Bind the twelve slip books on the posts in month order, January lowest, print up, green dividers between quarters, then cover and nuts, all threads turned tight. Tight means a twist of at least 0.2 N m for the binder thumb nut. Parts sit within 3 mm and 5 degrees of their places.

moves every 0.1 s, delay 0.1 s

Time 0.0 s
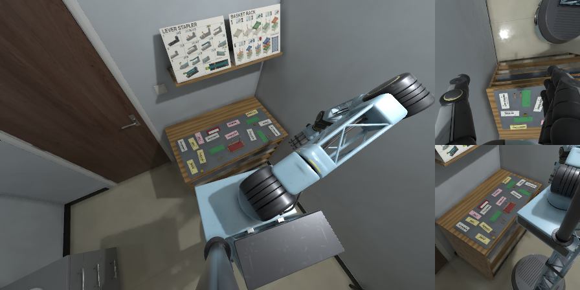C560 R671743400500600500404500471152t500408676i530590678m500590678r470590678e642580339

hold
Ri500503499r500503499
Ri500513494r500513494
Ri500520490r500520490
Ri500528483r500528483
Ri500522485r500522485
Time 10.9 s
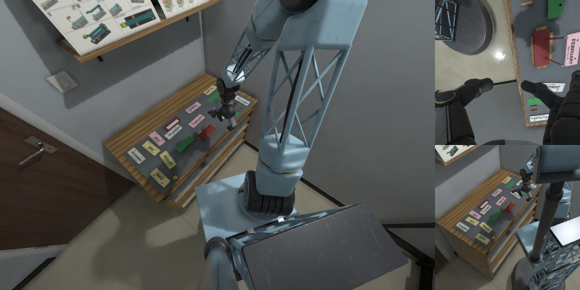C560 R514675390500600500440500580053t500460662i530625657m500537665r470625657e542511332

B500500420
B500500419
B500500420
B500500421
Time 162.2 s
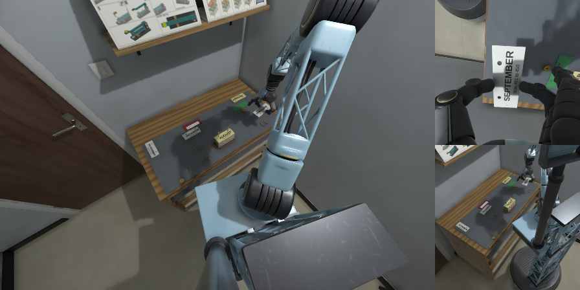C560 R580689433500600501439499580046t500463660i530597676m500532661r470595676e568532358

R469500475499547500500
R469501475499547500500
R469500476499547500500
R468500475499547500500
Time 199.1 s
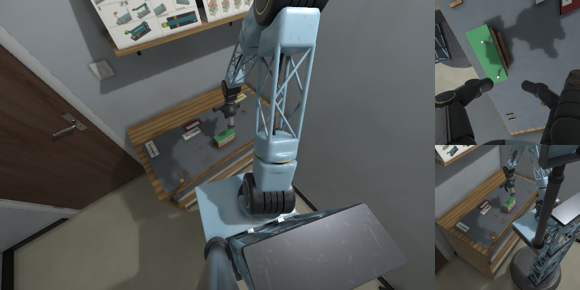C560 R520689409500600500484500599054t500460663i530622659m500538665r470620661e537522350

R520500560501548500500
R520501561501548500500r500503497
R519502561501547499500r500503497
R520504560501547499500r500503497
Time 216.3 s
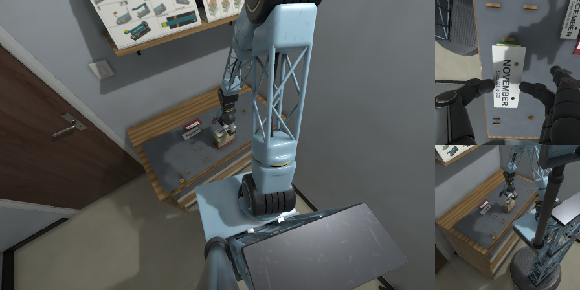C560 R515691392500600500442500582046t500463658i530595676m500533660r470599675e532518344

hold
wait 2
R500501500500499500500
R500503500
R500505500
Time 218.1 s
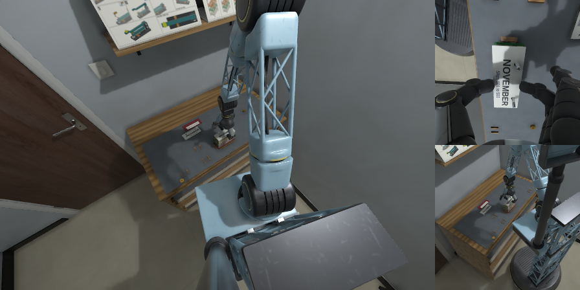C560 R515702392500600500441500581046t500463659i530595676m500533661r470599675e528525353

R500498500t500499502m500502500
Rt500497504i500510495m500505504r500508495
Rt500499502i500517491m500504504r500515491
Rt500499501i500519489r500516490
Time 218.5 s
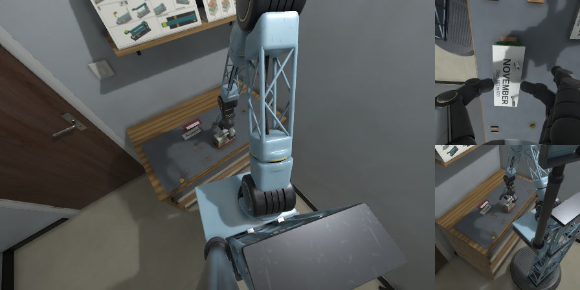C560 R514702392500600500442500581052t500461661i530600674m500536663r470603673e528525353

Ri500515490r500513490
R500499500i500511492r500511491
R500494500i500509492r500509492
R498487501i500507494r500509492
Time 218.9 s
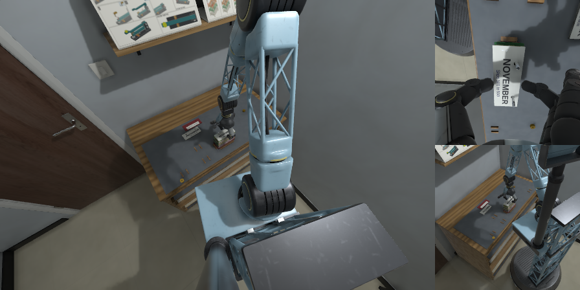C560 R514701392500600500442500581054t500461662i530619662m500538664r470618663e529525353

R490476502r500505496
R480469506r500505496
R465475510r500503497
R452487514
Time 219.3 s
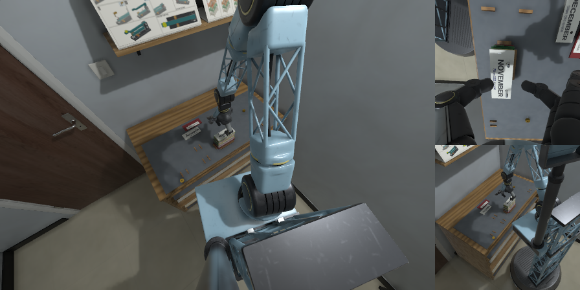C560 R509691394500600500442500581054t500461662i530624658m500538664r470624658e528520346

R442497518500499500500t500500501
R439502518r500503497
R439511518500499500500r500504496
R439521518
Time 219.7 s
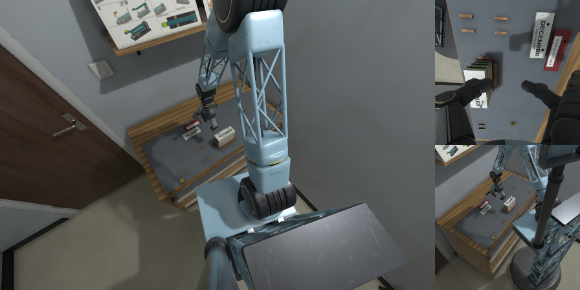C560 R484690401501600500441500581054t500461662i530624657m500538664r470622660e517522346

R439533518
R442540517501499501500
R452540514501499501500
R465533511
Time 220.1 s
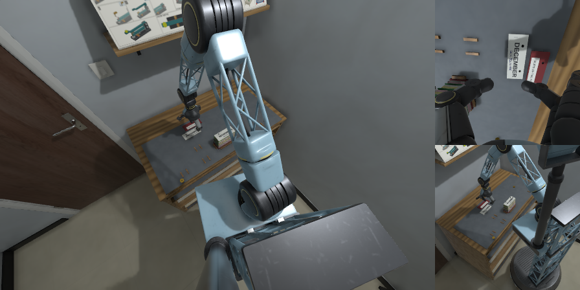C560 R459704408501600499440501580054t500461663i530624657m500538664r470622660e499537356

R480520506
R492509502
R498502500
hold
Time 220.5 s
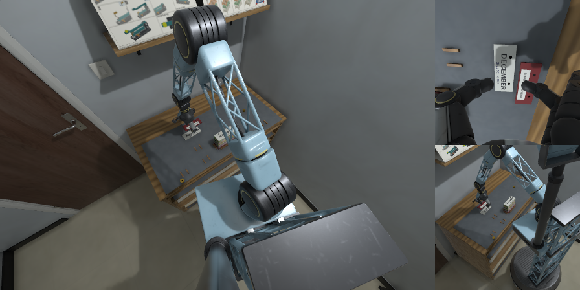C560 R451712410501600500440500580054t500461663i530624657m500538664r470622660e491546361

hold
R501500500
hold
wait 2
R503516498
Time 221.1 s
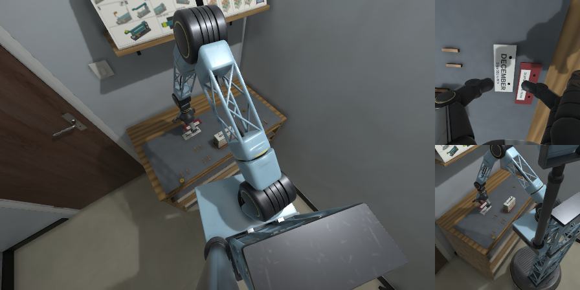C560 R451712410500600500440500580054t500461663i530624657m500538664r470622660e491546361

R506531496
R505535496
R503527497
R502516498
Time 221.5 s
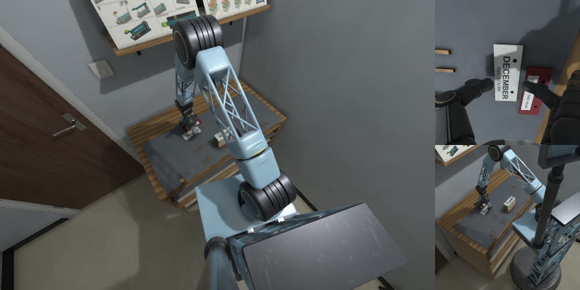C560 R453723409500600500440500580054t500461663i530624657m500538664r470622660e488552364

R501508500t500502497m500498497r500503497
R500503501t500505495m500495495
R500503500m500495496
Rm500495498
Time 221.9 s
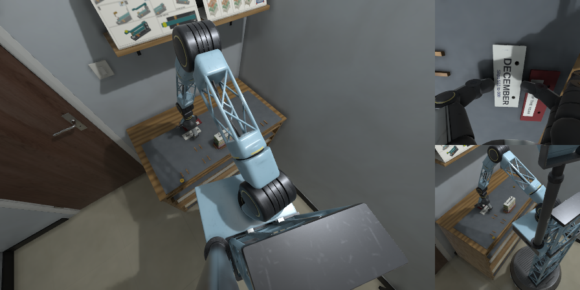C560 R453727409500600500440500580047t500464659i530624657m500534661r470621660e487556366

Rt500501500m500499500
Rt500498504i500499500m500497499r500503497
Rt500500503i500496503m500495498r500499500
Rt500501502i500493506r500497503
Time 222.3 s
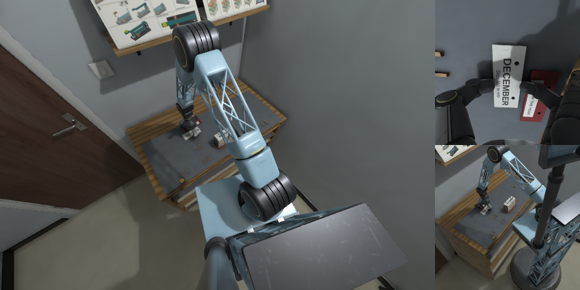C560 R453727409500600500440500580047t500463660i530623658m500533660r470620661e487556366

R501497500t500502499i500492506m500494498r500496503
R501491500i500492506m500494499r500497502
R502477499t500503498i500492506
R505463498t500504498i500492505r500494504
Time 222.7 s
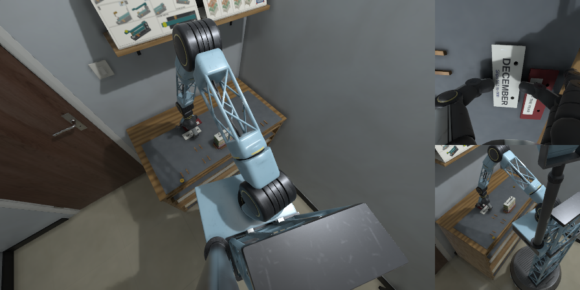C560 R453724409500600500440500580046t500463660i530614665m500532660r470615665e487555366

R515453496t500505497i500492505m500494498r500492505
R527450493i500492505m500494498r500492505
R540449489i500492505r500492505
R550451486499501500500t500504498i500492505r500492505
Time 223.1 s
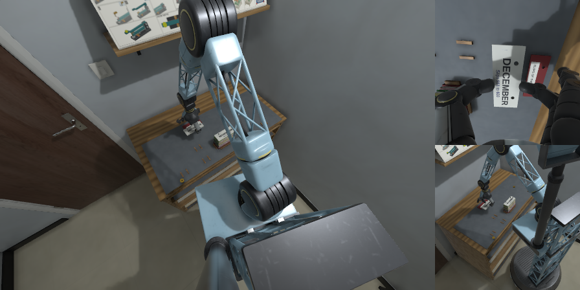C560 R464702406500600501440499580046t500463659i530604672m500532660r470606671e500535355

R556460485
R558472485
R558486484499501499500
R558496484
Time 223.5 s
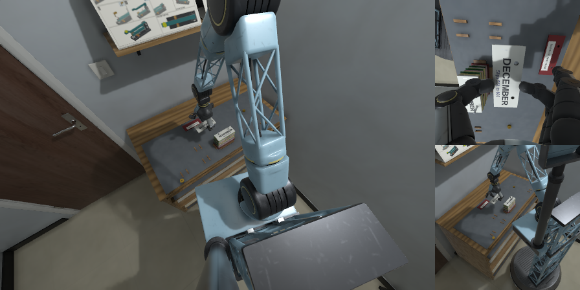C560 R485690400499600501441499581046t500463659i530598675m500532660r470600675e514524347

R556502485
R553504485
R543504487
R531502491
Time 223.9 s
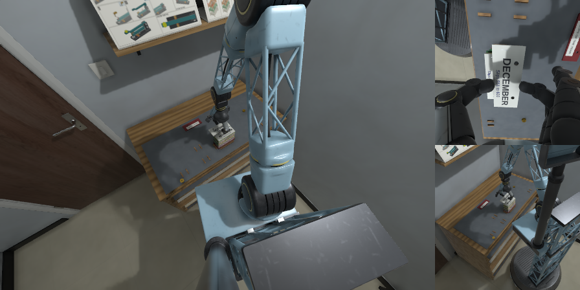C560 R508690394500600500441500581046t500463659i530598676m500532660r470600675e527519344

R517501496
R507501499
hold
R500500500500501500500
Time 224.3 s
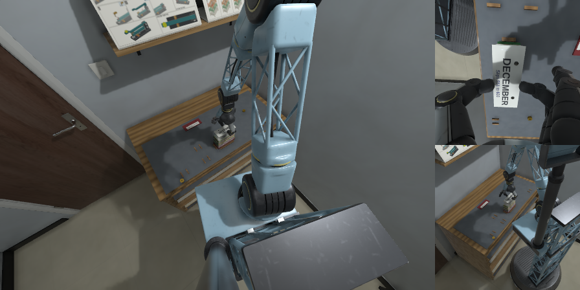C560 R515691392500600500441500581046t500463659i530598676m500532660r470600675e531518344

hold
hold
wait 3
R500501500
R500503501
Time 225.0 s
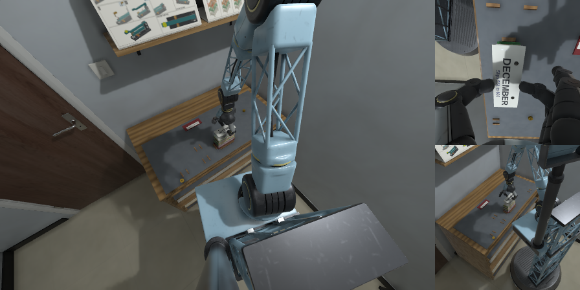C560 R515691392500600500442500581046t500463659i530598676m500532660r470600675e531518344

R500504501
R501505500
R501507500
R500508500
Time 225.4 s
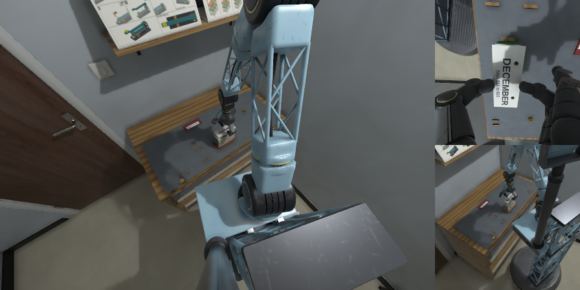C560 R515693392500600500442500581046t500463659i530598676m500532660r470600675e531520346

R500510500
R500511500
R500512500
R500512500t500503499m500495499
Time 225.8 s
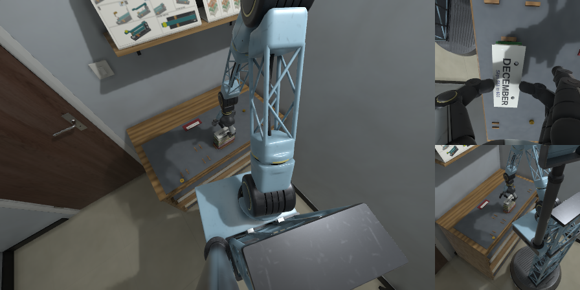C560 R515697392500600500442500581046t500463659i530598676m500532660r470600675e530522349

R500507500t500501500m500498500
Rt500500501m500501500
R500498499t500499500
Rt500499501m500502500
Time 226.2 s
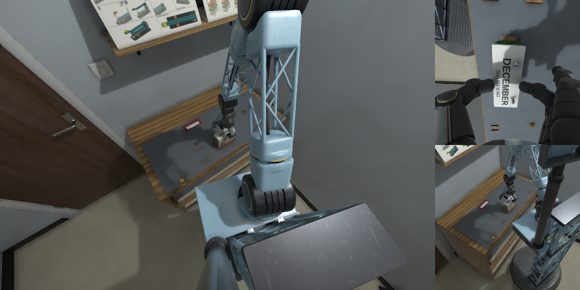C560 R515700392500600500442500581046t500463660i530598676m500532661r470600675e529524352

R500499500t500497504i500510494m500505504r500509494
Rt500498503i500515491r500514491
Rt500499500i500516490r500519487
Rt500501499i500515490r500516489
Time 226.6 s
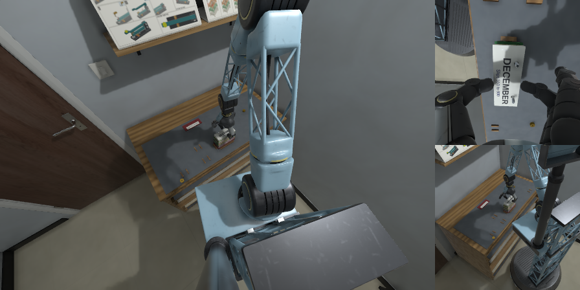C560 R515700392500600500442500581053t500461662i530606671m500537664r470606671e529524351

R500499500t500499501i500512491m500500501r500511491
R500494500t500499501i500509493m500500501r500506495
R498489501
R493483504i500503497r500502498
